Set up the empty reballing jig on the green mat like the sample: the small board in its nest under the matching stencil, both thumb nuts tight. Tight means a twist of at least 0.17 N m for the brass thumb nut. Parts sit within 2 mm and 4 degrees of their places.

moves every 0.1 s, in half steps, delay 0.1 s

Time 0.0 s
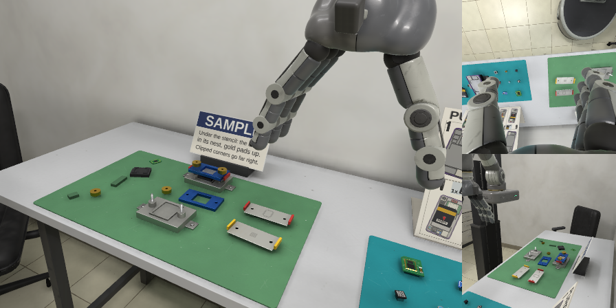C524 R533532334500600500417500556152t500408676i530590678m500590678r470590678e447418316

hold
Ri500503499r500503499
Ri500513494r500513494
Ri500520490r500520490
Ri500527483r500527483
Ri500521485r500521485
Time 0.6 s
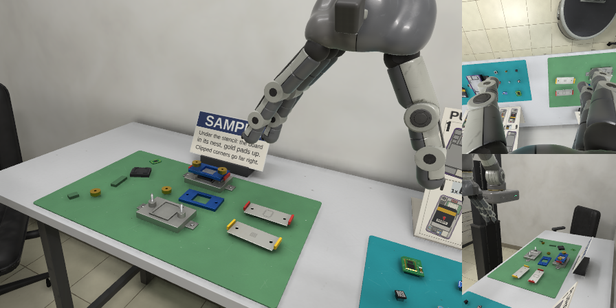C524 R533532334500600500417500556152t500407676i530611668m500590678r470611668e447418316

Ri500513490r500513490
Ri500507494r500507494
hold
Rt500501500m500499500
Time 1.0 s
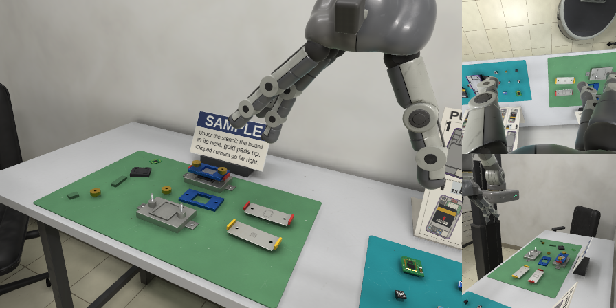C524 R533532334500600500417500556152t500407676i530624657m500590678r470624657e447418316

R492504510500508500500t500509500m500491500
R482512527500520500500t500512500m500488500
R469522550500538500500t500511499m500489499
R458530570500554500500t500509499m500490499
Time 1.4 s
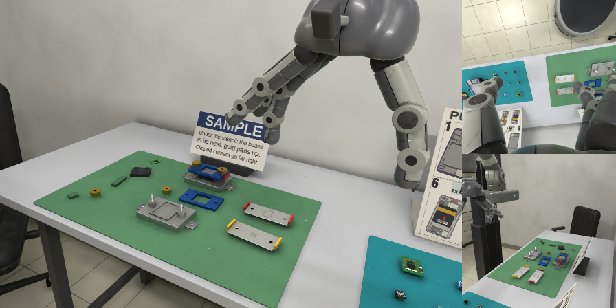C524 R530534338500600500424500565139t500417676i530625657m500579679r470625657e447417318

R449536584500564500500t500507500m500489500
R443540590500568500500t500507500m500488500
R442542591500572500500t500507500m500488500
R442542591500572500500t500507500m500488500
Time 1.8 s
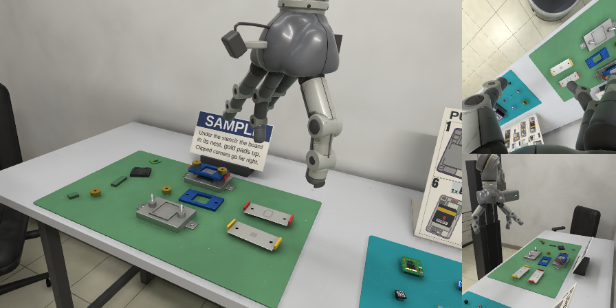C524 R519543356500600500465500594116t500426676i530625657m500565678r470625657e445414329

R442542591500572500500t500508500m500488500
R441542594500572500500t500508500m500488500
R441542594500572500500t500509500m500488497
R442542591500570500500t500509500m500488491
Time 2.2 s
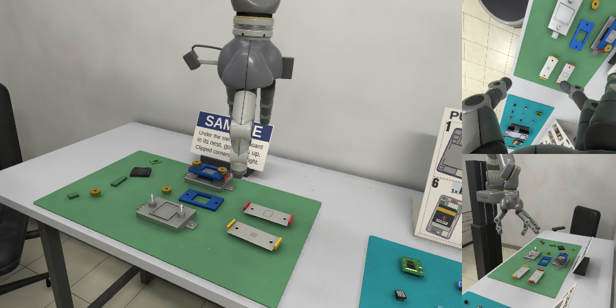C524 R506552377500600499521501598093t500434676i530625657m500551678r470625657e443414344

R442542591502570499500t500510499m500487484
R442540591502572499500t500510500m500488486
R442540591500572500500t500510500m500489492
R441542594500572500500t500511494m500490497
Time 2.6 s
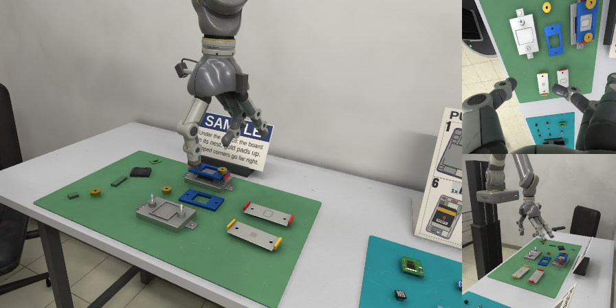C524 R491563400500600499574501567062t500447676i530625657m500532661r470625657e439418366

R443542593502572499500t500512489m500494499
R442542591502572499500t500511485m500496499
R442542591500570500500t500513487
R443542593500570500500t500510492m500499500
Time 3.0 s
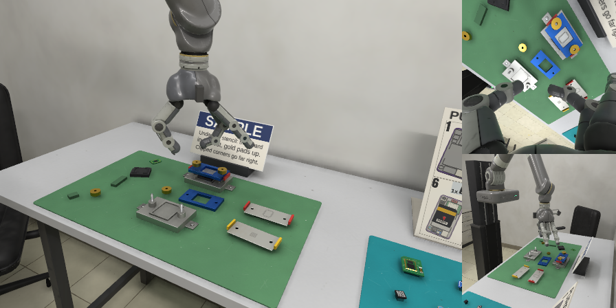C524 R479573421499600499599501517039t500463661i530625657m500525660r470625657e431425384

R443542593502570499500t500508496
R442542591502572499500t500505499
R442540591502572499500t500493504m500499500
R442542591502570499500t500503501
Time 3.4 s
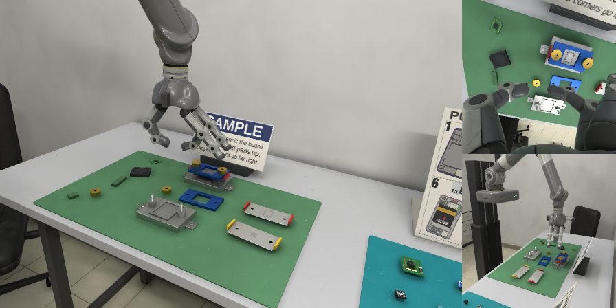C524 R467581438499600500595501468032t500470657i530625657m500525660r470625657e423432398

R443542590502570499500
R443542590501570497500
R449540581502562499500
R456540569502552499500
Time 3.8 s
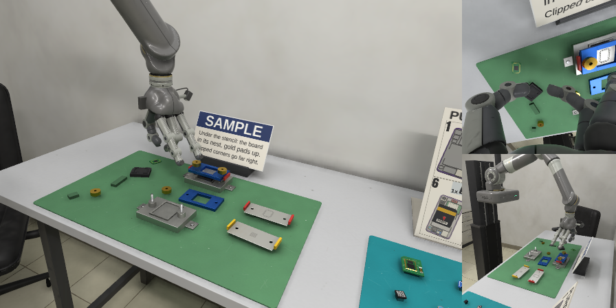C524 R455590459500600500565500424029t500472658i530625657m500524660r470625657e408446413

R471536549502538499500m500501500
R482530530500522500500
R492518513502512499500
R497508502
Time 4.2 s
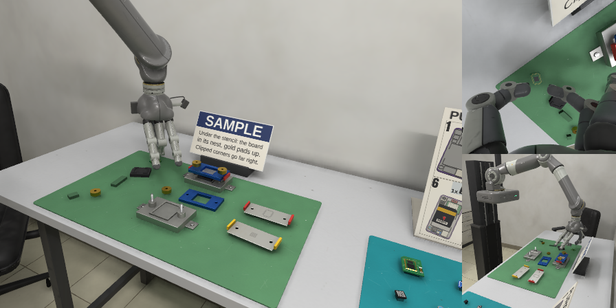C524 R449598468500600499542499409029t500473658i530625657m500525660r470625657e400458420

R500500500
hold
hold
R500502500
R500512500
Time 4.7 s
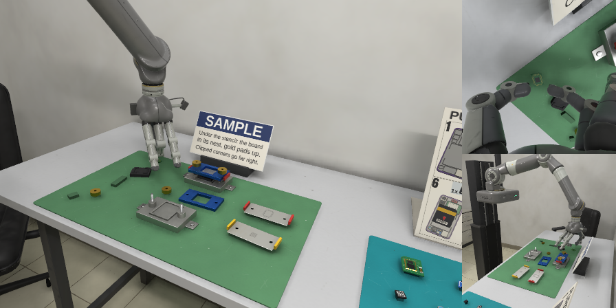C524 R449598469500600500542500409029t500473658i530625657m500525660r470625657e400458420

R498524501500498500500
R498532501
R500530500
R502522499
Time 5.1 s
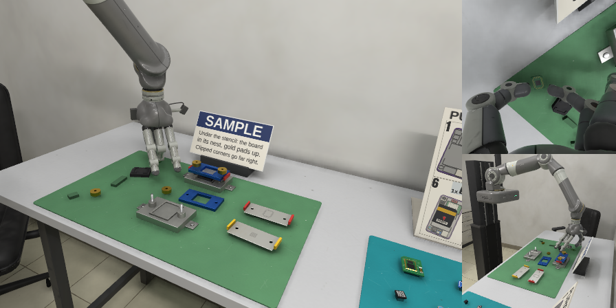C524 R448604469500600500543500410029t500473658i530625657m500525660r470625657e401463421

R502514499
hold
R500500500
hold
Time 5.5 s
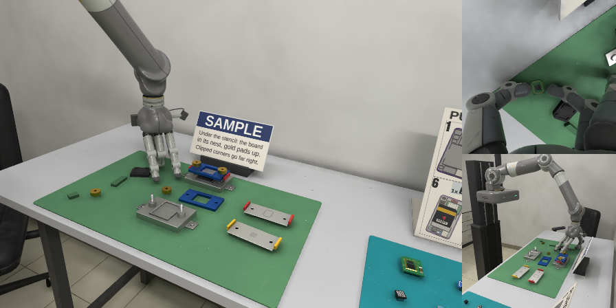C524 R448606469500600500543500410029t500473658i530625657m500525660r470625657e401464421

hold
Rt500505500m500495500
hold
Rm500495500
Rt500503500m500495500
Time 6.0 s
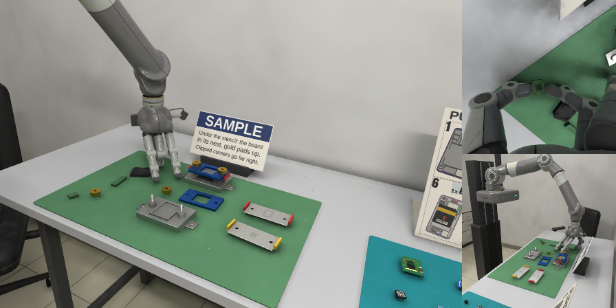C524 R448606469500600500543500410021t500477658i530625657m500521660r470625657e401464421

Rt500503500m500495500
Rt500503500m500495500
Rt500499500m500499500
Rt500501498i500498502m500497498r500498502
Rt500502498i500493506m500495497r500493506
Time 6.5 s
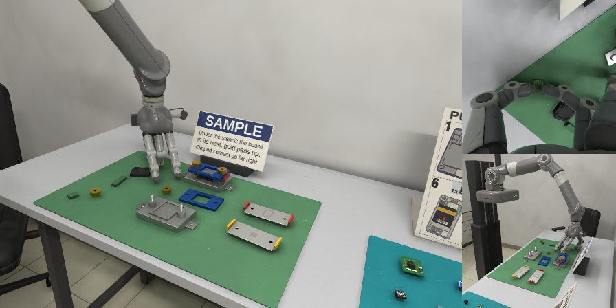C524 R448606469500600500543500410016t500478659i530625657m500518661r470625657e401464421

Ri500493506r500493506
R500496500t500504499i500492506m500495498r500492506
R500488500t500504498i500492506r500492506
R500478500i500492506r500492506
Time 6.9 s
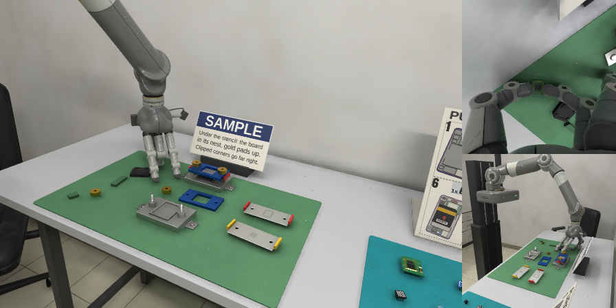C524 R448605469500600500543500410016t500478658i530617663m500517660r470617663e401463421

R500466500501498502500i500492505m500494497r500492505
R499454496500484500500i500492505r500492505
R498442489500460500500i500492505r500492505
R494444485498438501500i500492504r500492504
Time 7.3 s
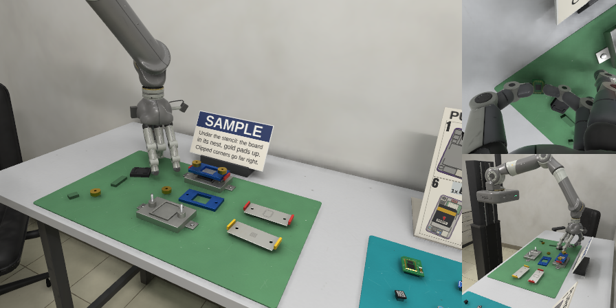C524 R448597468500600501552500414016t500478658i530607670m500517660r470607670e401454418

R494458480498424501500
R494474480498420501500
R494482480498420501500
R494486480500418500500
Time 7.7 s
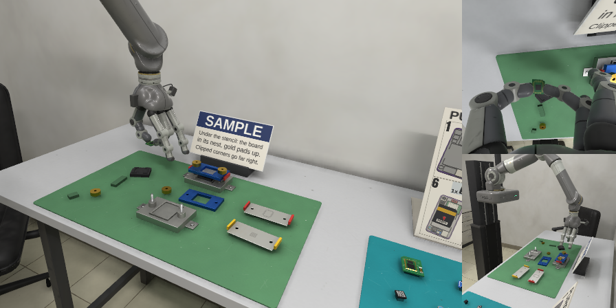C524 R447589464500600500586500450016t500478658i530600673m500517660r470600673e405446414

R494490480500418500500
R494492480498420501500
R494494480498422501500
R494496480498422501500e536484475
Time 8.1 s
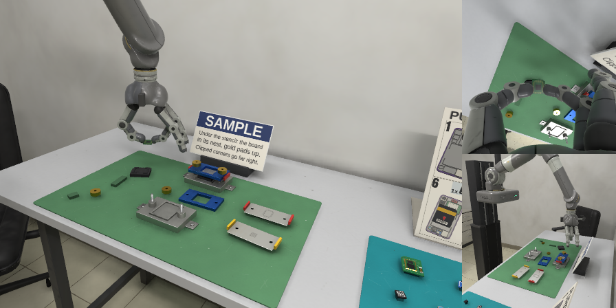C524 R445587460500600500599500511016t500478658i530600673m500517660r470600673e411440409

R492500478498422501500
R496500481500426500500
R495504482500428500500
R493506483501430502500
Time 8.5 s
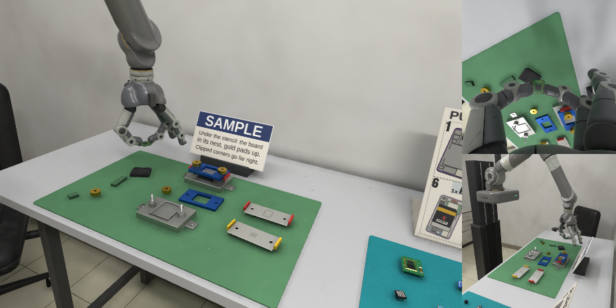C524 R444586456500600500575500566016t500478658i530600673m500517660r470600673e418437404

R493510483499434503500
R496514483498438501500
R494520485500442500500
R495528486500446500500
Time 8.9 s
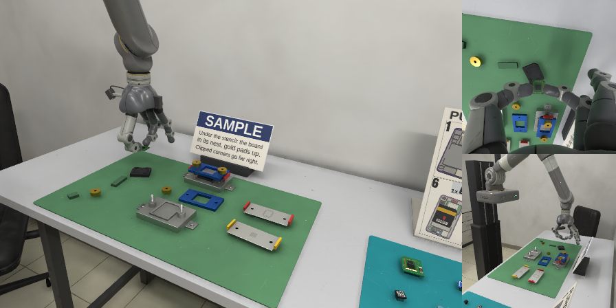C524 R443589452500600500527500596016t500478658i530600673m500517660r470600673e425438400

R498542487500452500500
R497546492500466500500
R499540496500484500500
R500526500
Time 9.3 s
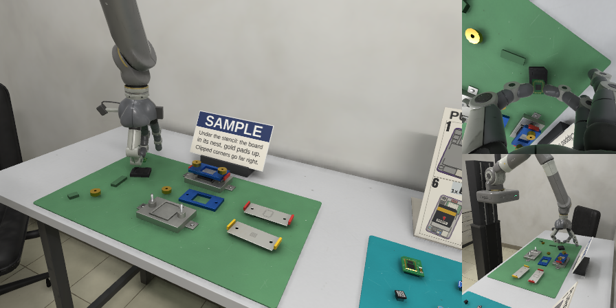C524 R442597449500600499497501600016t500478658i530600673m500517660r470600673e428443401

hold
hold
hold
hold
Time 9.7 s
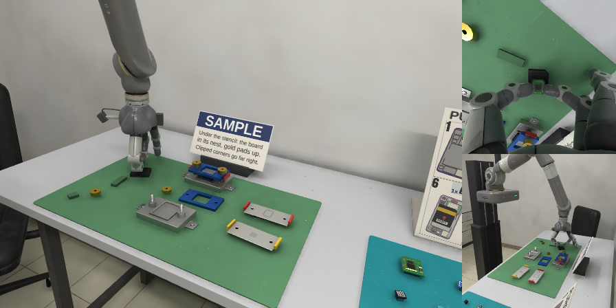C524 R442600449500600500495500600016t500478658i530600673m500517660r470600673e429445403

Rt500503499i500504498r500504498
hold
Ri500504498r500504498
Ri500504498r500504498
Ri500504498r500504498
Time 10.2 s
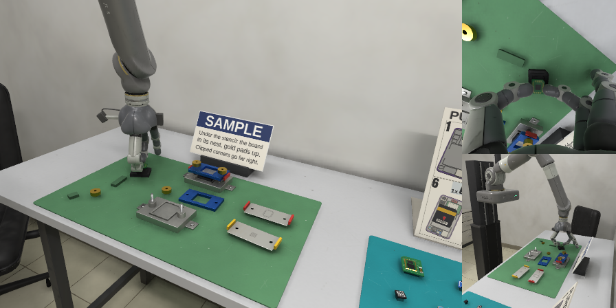C524 R442600449500600500495500600016t500478659i530604671m500517660r470604671e429445403

Ri500504498r500504498
Ri500504498r500504498
Ri500504497r500504497
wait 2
R497506499499498498500i500507495r500507495
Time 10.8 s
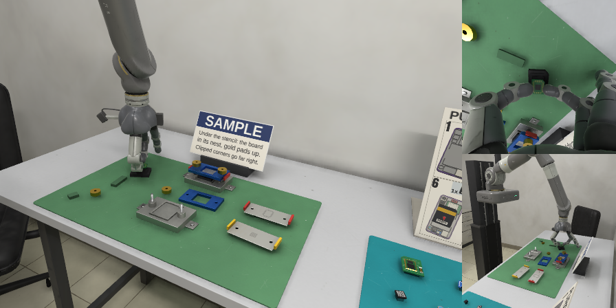C524 R442600449500600500495500600016t500478659i530610668m500517660r470610668e429445403

R496510501497496499500i500507495r500507495
R498512501497498499500i500507495r500507495
R502512499i500507495r500506495
R500512500r500505496
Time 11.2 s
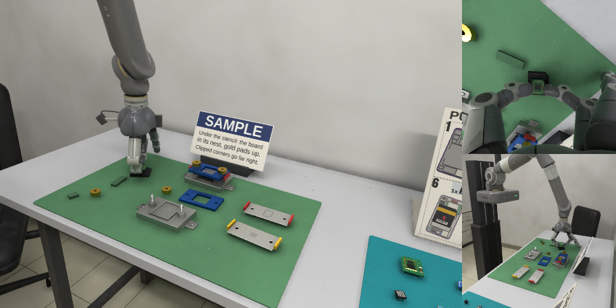C524 R441602449500600498493502600016t500478659i530617663m500517660r470617663e428447404

R500508500i500505496r500504497
R500504500
hold
hold
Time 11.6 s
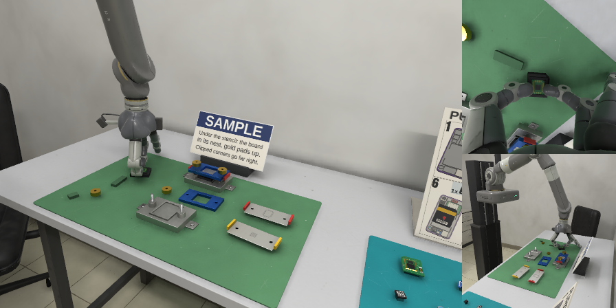C524 R442604449500600498493502600016t500478659i530624657m500517660r470623658e428448405

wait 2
Rt500502499i500501499m500497498r500502499
Rt500500499i500499500m500499500r500500499
Rt500498500i500499500m500502500r500499500
Rt500497500m500503500
Rt500495500i500501500m500505500
Rt500492500i500500501m500510500r500501500
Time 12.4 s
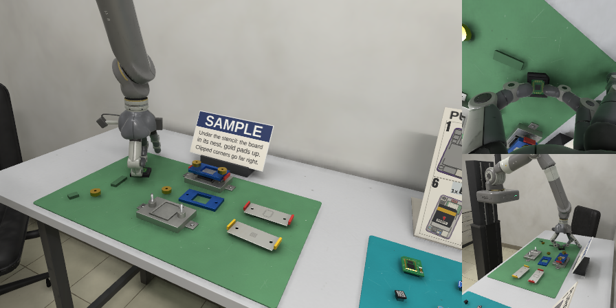C524 R442604449500600498493502600020t500476658i530623657m500519660r470622658e428448405

Rt500483502i500501500m500519501
Rt500483502m500516501r500501500
Rt500485502r500501500
Rt500498499m500502500
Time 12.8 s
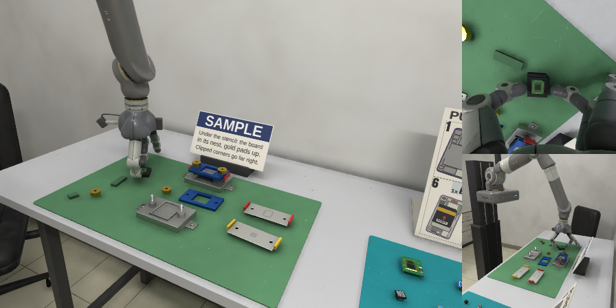C524 R442604449500600498493502600052t500461660i530624658m500536661r470625657e428448405

Rt500503499m500499500
R500498500t500505499m500498500r500501499
R500490500500496500500
R500476500500490500500
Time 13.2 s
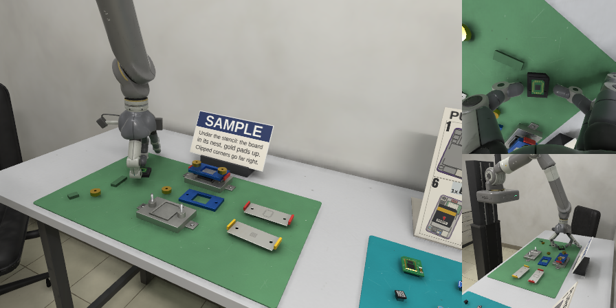C524 R442604449500600498493502600051t500461659i530624658m500536661r470623658e428448404

R500468500500472500500
R502472499501448502500
R501480497501432502500
R502486499501424502500
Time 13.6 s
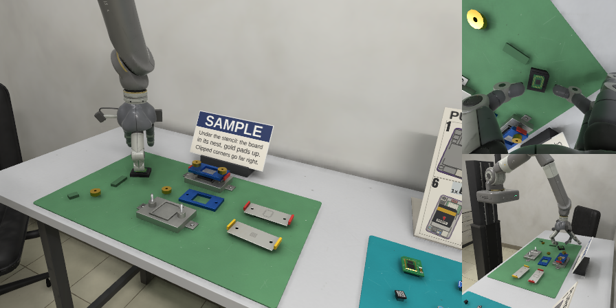C524 R442598449500600499464501593050t500462659i530623658m500535661r470623658e431443400

R500490500500418500500
R500494500500418500500
R500496500500422500500
R502498499501426502500
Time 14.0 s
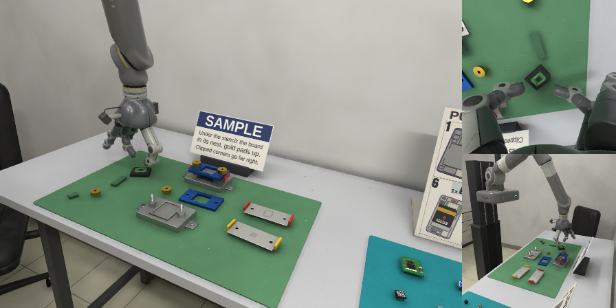C524 R442596449501600499420501561050t500462659i530623658m500535661r470623658e435443397

R500500500501432502500
R502504499500440500500
R500510500500452500500
R500514500500466500500
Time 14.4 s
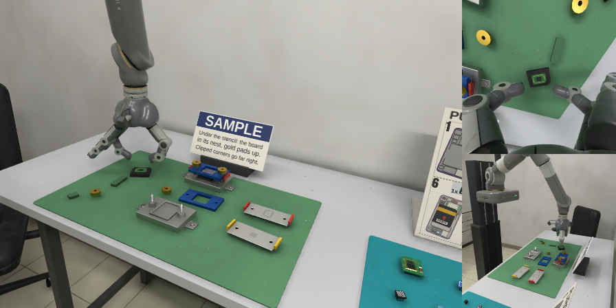C524 R442596449500600500400500507050t500462659i530623658m500535661r470623658e441446393

R500512500500482500500
R500506500500494500500
hold
hold
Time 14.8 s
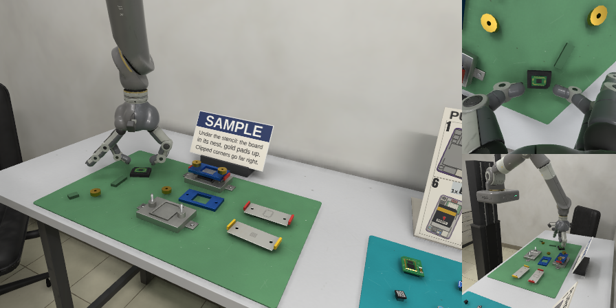C524 R442598449500600500400500494050t500462659i530623658m500535661r470623658e442447393

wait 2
R500514500
R502526499
R502530499
R500524500
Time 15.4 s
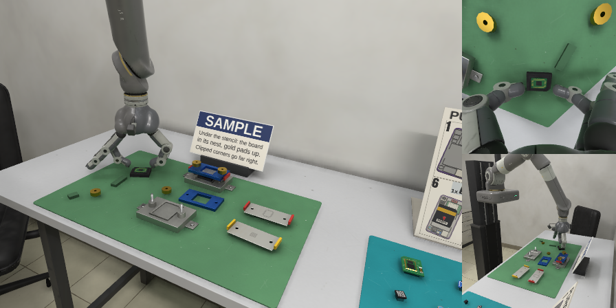C524 R442601449500600500400500495050t500462659i530623658m500535661r470623658e442450395

R499514498
hold
hold
Rt500504499m500495499
hold
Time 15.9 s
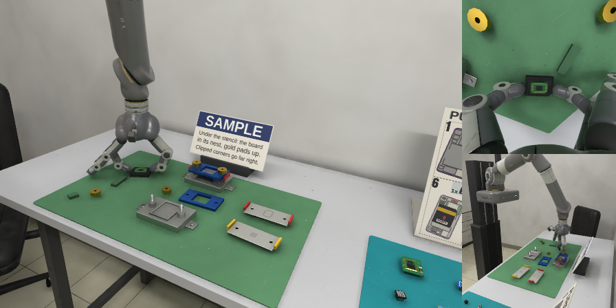C524 R442605449500600500400500495048t500463658i530623658m500534661r470623658e442452396

Rt500504500
Rm500501500
Rt500499501i500501499m500497499r500501499
Rt500501500i500498502m500494498r500498502
Rt500503499i500493505m500491497r500494505
R500490500t500503499i500491507m500493498r500491507
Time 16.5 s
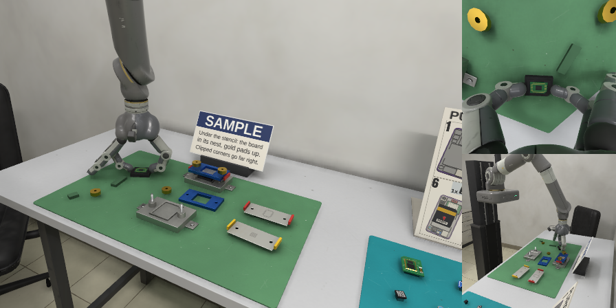C524 R442604449500600500400500495043t500465659i530620661m500531660r470620661e442452396

R502480499500502500500t500504498i500492506m500492498r500491507
R506468491500510500500i500496503m500493498r500494504
R510460479500524500500i500499501r500498502
R522464461500546500500t500505497
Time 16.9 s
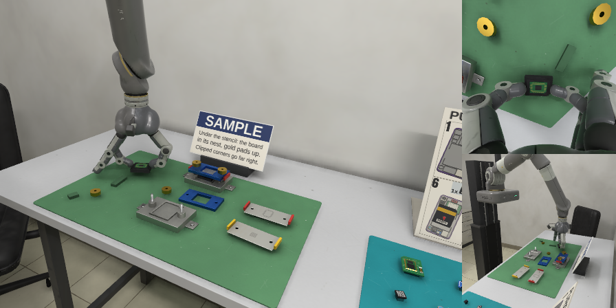C524 R443599447500600500400500500043t500465659i530608670m500531660r470608670e442448394

R530474445500566500500
R535480437501576502500i500499500r500499501
R535484435499578503500t500504498r500496502
R537488433498578501500i500498501m500492497r500497502
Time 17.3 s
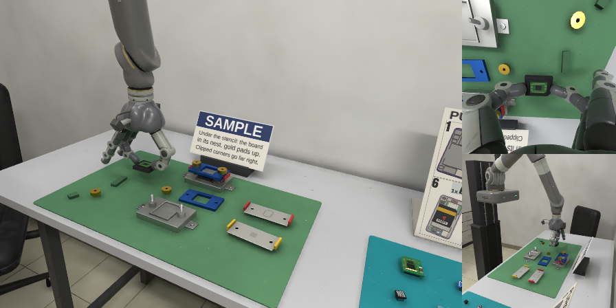C524 R449593435500600501413500550043t500465658i530608670m500531660r470608670e441439388

R536488436497578499500i500495503r500498501
R536488436498578501500i500494504r500497501
R535488435500578500500
R537490433500576500500i500498501r500497502
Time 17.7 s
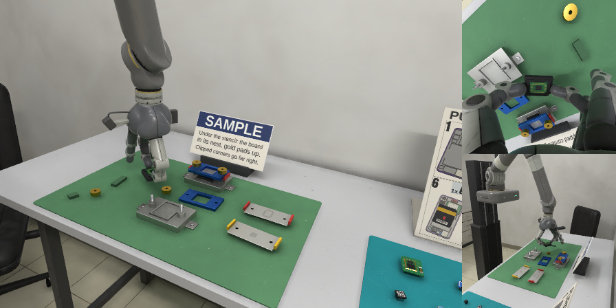C524 R459591419500600500465500594043t500465658i530602674m500531660r470602673e441432381

R535490437498576501500i500501499r500495502
R534494440498572501500
R531502442499566498500i500499500r500498501
R526514450499558498500i500497501r500496501
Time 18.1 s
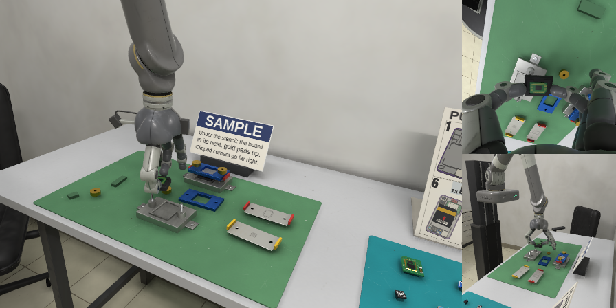C524 R466590406500600500520500598043t500465658i530602673m500531660r470598675e443429376

R522524461500550500500
R515530475500530500500i500496502r500497501
R505528489500510500500i500495502
R501516497
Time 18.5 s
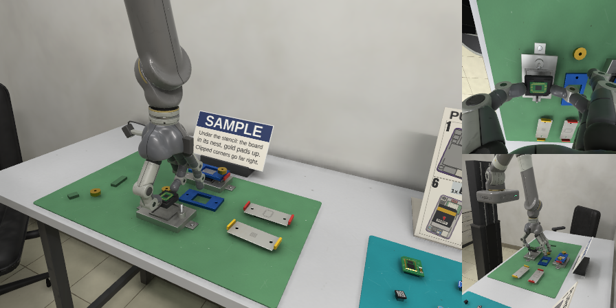C524 R469595400500600500544500590043t500465658i530598675m500531660r470594676e446432376

hold
hold
R500500500500500500500i500506497r500506497
hold
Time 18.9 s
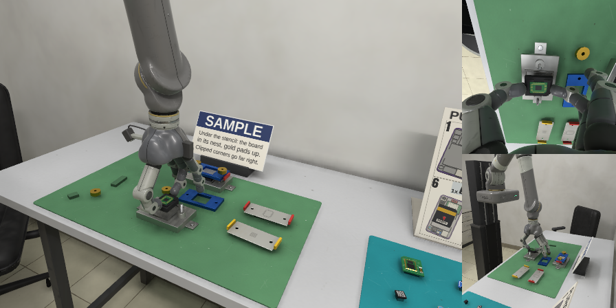C524 R469596399500600500544500590043t500465658i530596676m500531660r470596676e446434377

Ri500506497r500506497
Ri500506497r500506497
Ri500506497r500506497
Ri500506497r500506497
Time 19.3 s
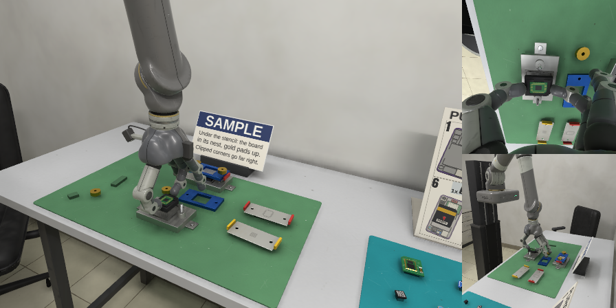C524 R469596400500600500544500590043t500465658i530603672m500531660r470603672e447434377

Ri500505497r500505497
Ri500505497r500505497
hold
hold
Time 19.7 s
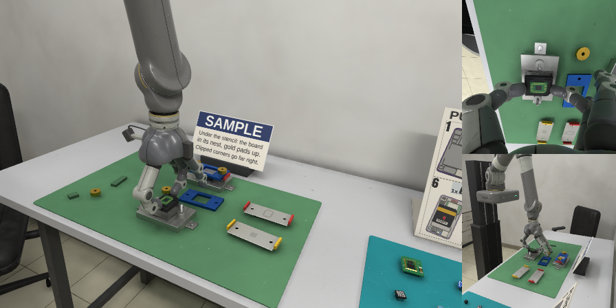C524 R469596400500600500544500590043t500465658i530610668m500531660r470610668e446434377

R501508502500502500500i500507495r500507495
R501516502502502499500i500507495r500507495
R500516500i500507495r500507495
R499512498i500507495r500507495
R500510500i500507494r500507495
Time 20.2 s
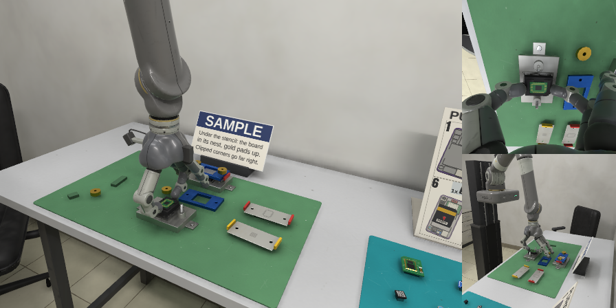C524 R469599400500600501545499589043t500465658i530618663m500531660r470618663e448436378

R500508500r500505495
hold
R500500500
hold
